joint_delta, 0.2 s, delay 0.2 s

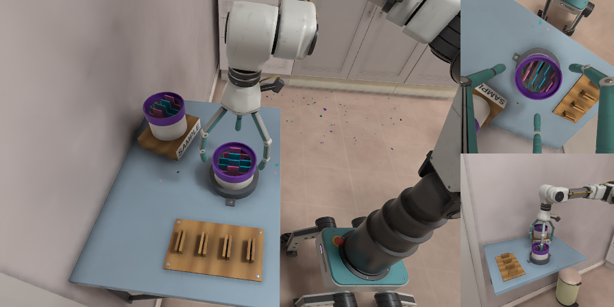R joints 109 38 -98 121 97 -84 -1, 526 -75 126, 6 2 -100, 13 99 3, 139, tips 0 -76 200, 66 38 200, -65 38 200. Torso joints 308. Base. Camera 541 330 623, -1 -62 -79, -100 0 1

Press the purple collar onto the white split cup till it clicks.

R555554522605432521564499i500500500m500500500 T499 B500500500
